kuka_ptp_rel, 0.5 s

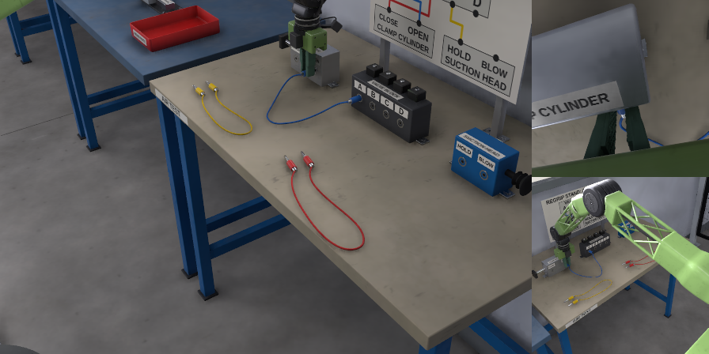R joints -3 67 66 0 47 3, 1075 48 32, -1 0 -100, 0 -100 0, 14. Torso joints 795. Base. Camera 179 -1289 853, 40 71 -58, 85 -52 -5

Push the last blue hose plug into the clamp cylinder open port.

PTP_REL {A1 0.02, A2 1.23, A3 -3.27, A4 0.01, A5 2.09, A6 -0.03}
GRIP(0.0)
